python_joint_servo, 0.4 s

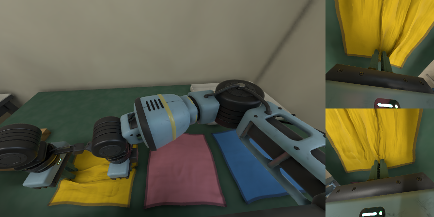R joints 119 -3 -97 100 86 -83 14, 359 103 14, 0 1 -100, 100 0 0, 4. L joints 118 73 -98 137 81 -84 -24, 356 298 13, 0 1 -100, -100 -2 0, 9. Torso joints 342. Base. Head -5 45. Camera 216 -8 445, 70 -6 -71, -9 -100 0
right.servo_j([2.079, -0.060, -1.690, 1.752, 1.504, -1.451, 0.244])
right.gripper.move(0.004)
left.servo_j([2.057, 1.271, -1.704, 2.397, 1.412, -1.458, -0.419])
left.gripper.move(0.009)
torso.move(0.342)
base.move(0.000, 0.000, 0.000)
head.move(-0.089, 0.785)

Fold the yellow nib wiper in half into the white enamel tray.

right.servo_j([2.074, -0.062, -1.697, 1.746, 1.503, -1.452, 0.241])
right.gripper.move(0.000)
left.servo_j([2.050, 1.271, -1.709, 2.390, 1.410, -1.454, -0.424])
left.gripper.move(0.006)
